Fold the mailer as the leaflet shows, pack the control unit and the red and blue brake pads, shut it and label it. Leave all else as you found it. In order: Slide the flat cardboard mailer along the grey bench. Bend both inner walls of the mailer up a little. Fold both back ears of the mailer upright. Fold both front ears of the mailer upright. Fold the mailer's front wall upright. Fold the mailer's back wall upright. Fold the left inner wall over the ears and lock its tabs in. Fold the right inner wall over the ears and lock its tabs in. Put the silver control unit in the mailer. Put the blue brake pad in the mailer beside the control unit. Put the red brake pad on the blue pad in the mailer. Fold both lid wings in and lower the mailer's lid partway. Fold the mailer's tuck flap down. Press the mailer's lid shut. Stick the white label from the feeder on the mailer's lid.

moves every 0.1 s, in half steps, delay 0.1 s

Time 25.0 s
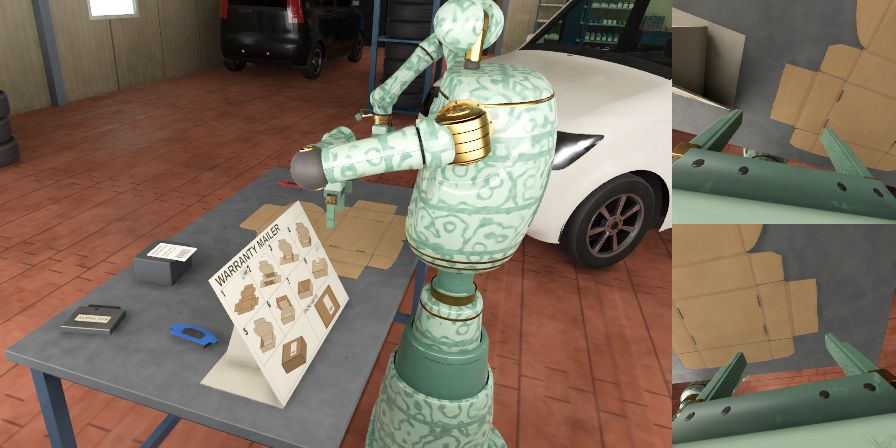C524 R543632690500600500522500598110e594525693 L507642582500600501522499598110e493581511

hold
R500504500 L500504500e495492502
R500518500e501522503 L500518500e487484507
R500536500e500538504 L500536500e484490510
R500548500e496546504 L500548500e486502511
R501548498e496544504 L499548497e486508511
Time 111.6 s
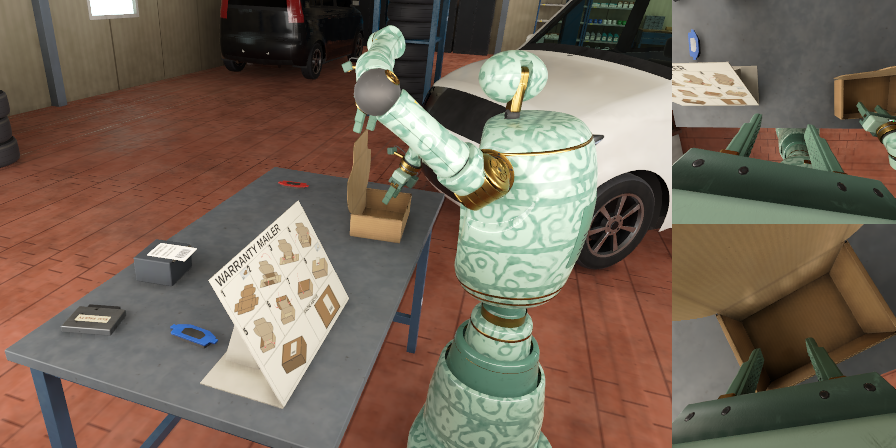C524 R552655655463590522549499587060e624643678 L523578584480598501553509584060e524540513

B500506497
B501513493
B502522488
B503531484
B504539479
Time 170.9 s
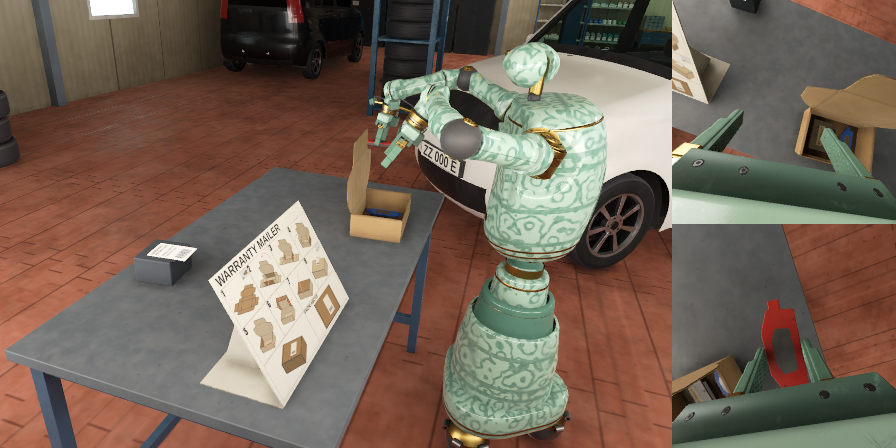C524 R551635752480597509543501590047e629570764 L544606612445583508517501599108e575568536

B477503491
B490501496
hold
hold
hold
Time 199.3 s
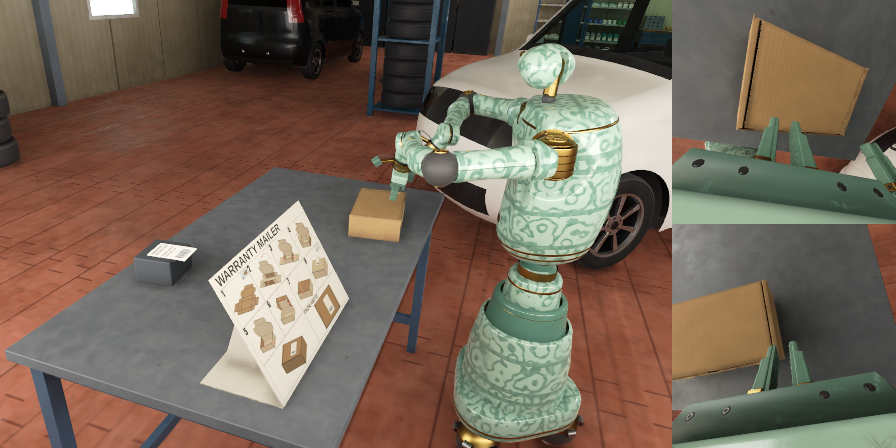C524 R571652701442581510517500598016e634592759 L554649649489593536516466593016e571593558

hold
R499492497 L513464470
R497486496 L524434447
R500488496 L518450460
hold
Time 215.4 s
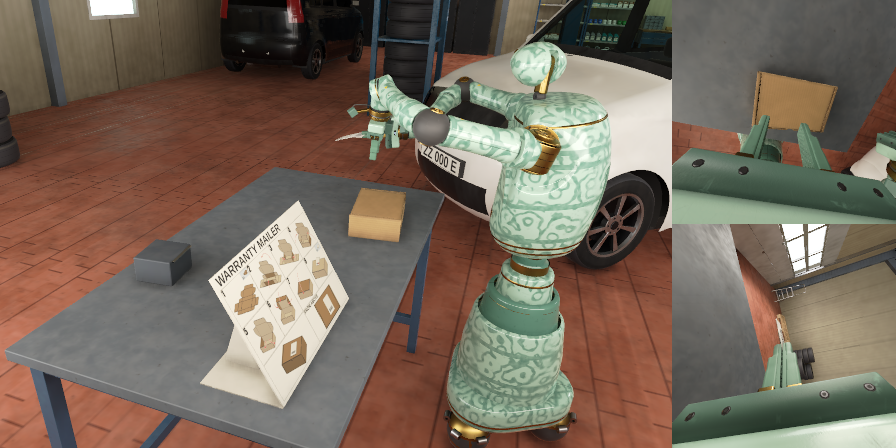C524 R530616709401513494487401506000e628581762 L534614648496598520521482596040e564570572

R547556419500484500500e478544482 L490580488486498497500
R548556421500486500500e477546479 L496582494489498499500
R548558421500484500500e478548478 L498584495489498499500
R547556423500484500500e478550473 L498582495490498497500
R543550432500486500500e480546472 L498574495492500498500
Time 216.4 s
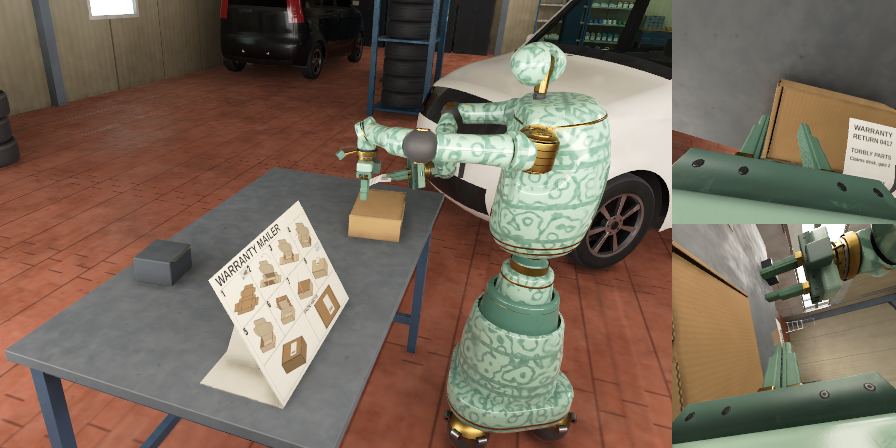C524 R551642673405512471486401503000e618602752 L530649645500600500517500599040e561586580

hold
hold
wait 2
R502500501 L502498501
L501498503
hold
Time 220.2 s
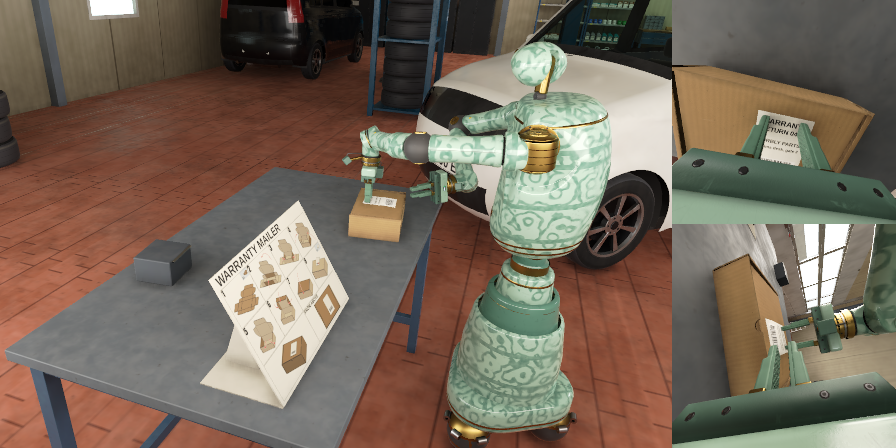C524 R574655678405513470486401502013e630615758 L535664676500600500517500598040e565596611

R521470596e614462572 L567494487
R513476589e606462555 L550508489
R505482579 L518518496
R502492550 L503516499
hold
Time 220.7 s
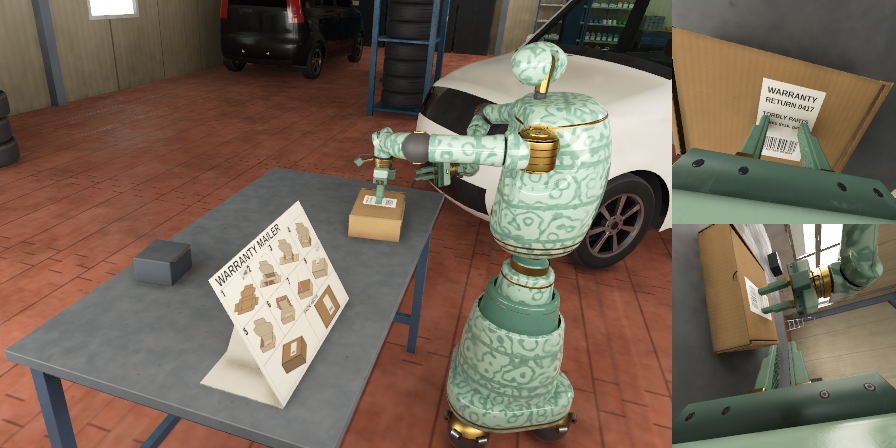C524 R579648702405513470486401502013e658605775 L545664674500600501517499599040e563594605

R499500502 L501500498
L505492498
L538490492
L569494487
L550508489
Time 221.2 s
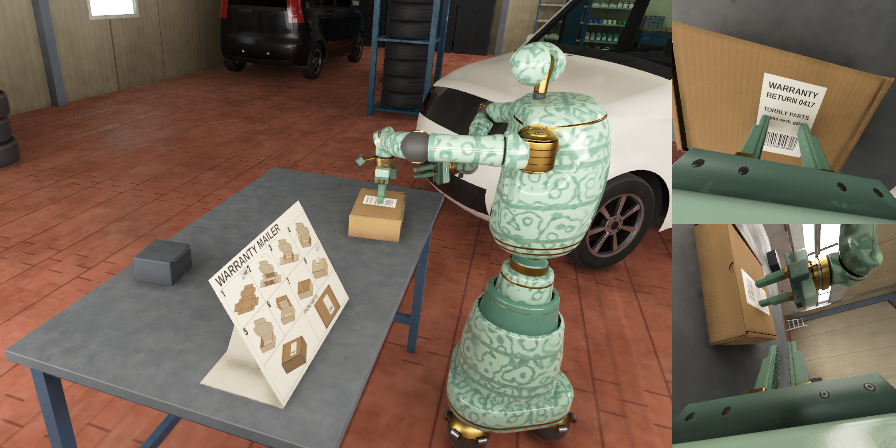C524 R579648704405512470486401502013e660604776 L549663674500600500517500598040e563593604

L517518497
L502514501
L500510500
hold
hold
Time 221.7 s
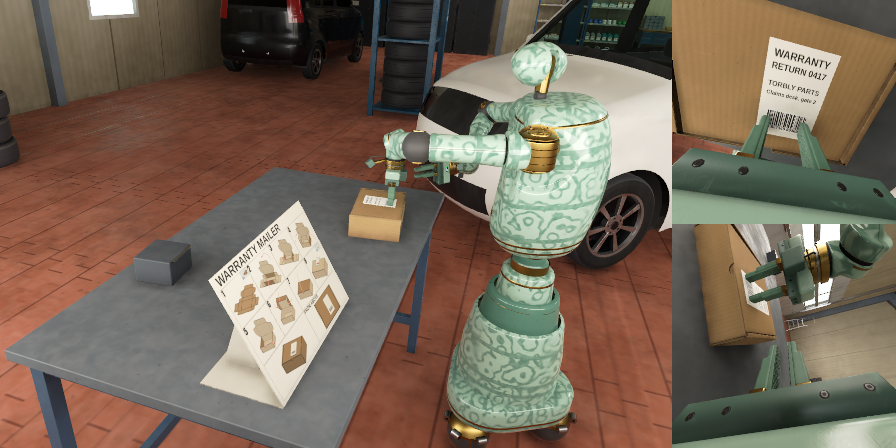C524 R579647704405512470486401502013e660604776 L555664672500600501517499599040e563593602

hold
hold
R497500501
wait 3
R504492506500500500540 L502474492498500499540
R507482513500500500540 L507438481
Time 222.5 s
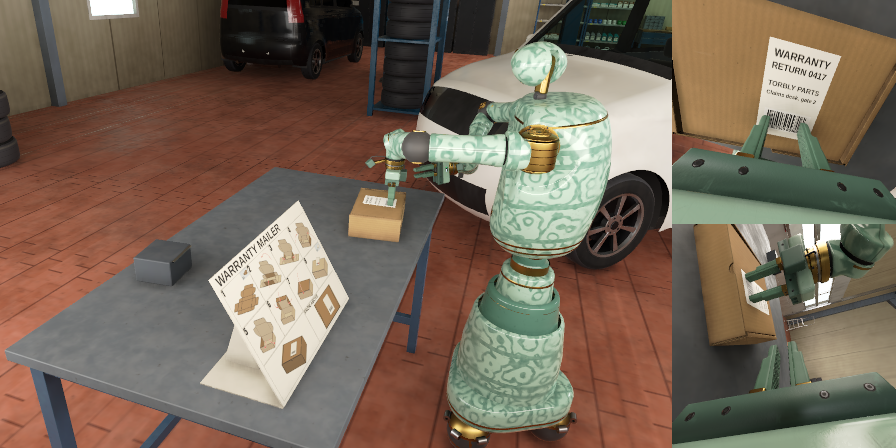C524 R579647704405512470486401502013e660604776 L556664672500600500517500598041e563593602

R512478513500500500540 L513420469
R513478511500500500527 L521424454
R509478513e535492506 L523434445
R509480513e537492507 L523442440
R511480514e533490505 L524450443
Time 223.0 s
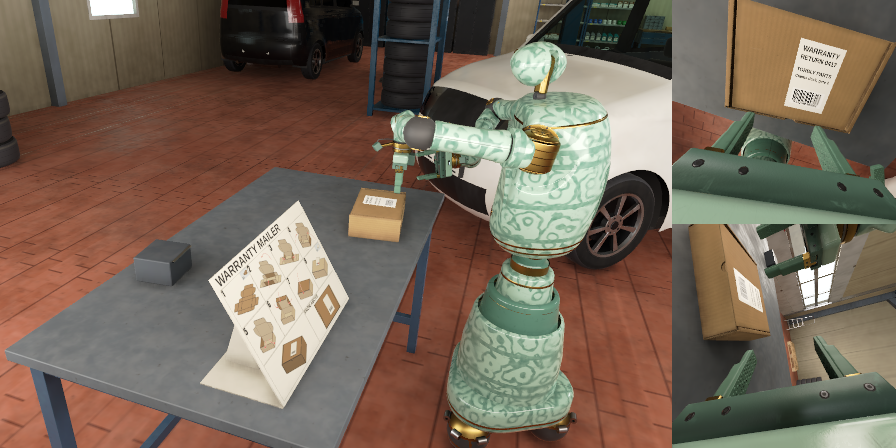C524 R581642708405513470486401502080e667601778 L560645661499600500517500598080e561580591

R509478513 L521458450
R509478513 L513470464
R509482513 L509480478
R505488507 L505488489
hold
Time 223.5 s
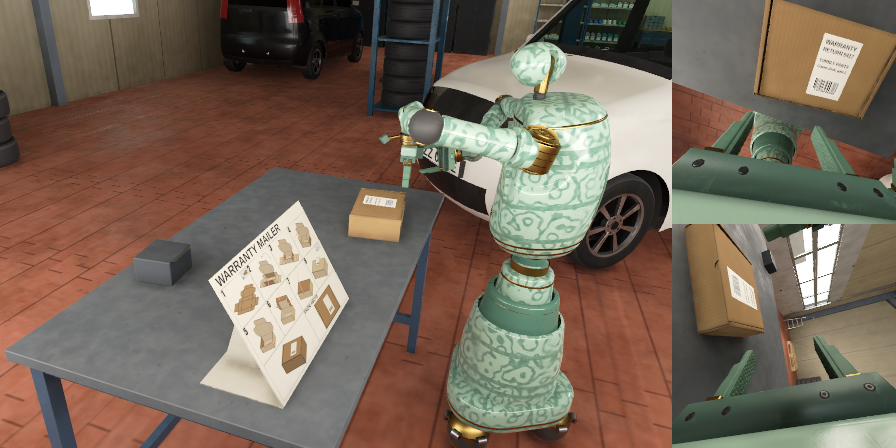C524 R584636712405513470486401502080e676598779 L564637651500600500517500598080e563573579

hold
R500500500
hold
hold
hold
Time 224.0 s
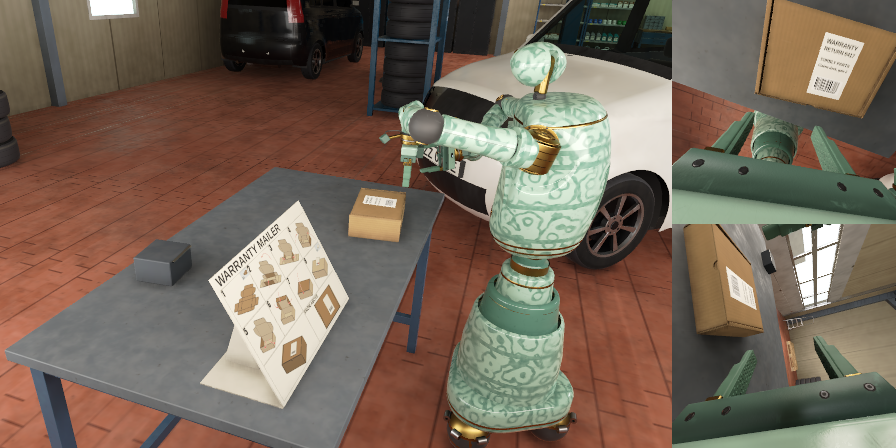C524 R584636712405512470486401502080e677598779 L564636650500600500517500598080e563572579

hold
hold
hold
hold
hold
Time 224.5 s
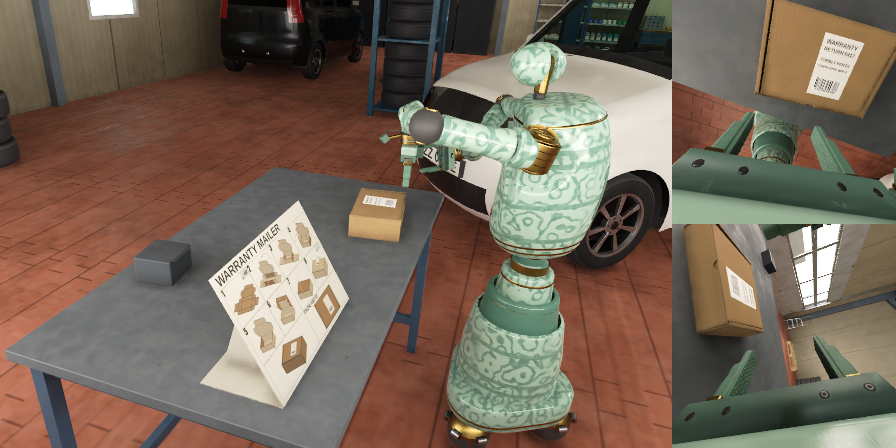C524 R584636712405512470486401502080e677598779 L564636650500600500517500598080e563572579

done
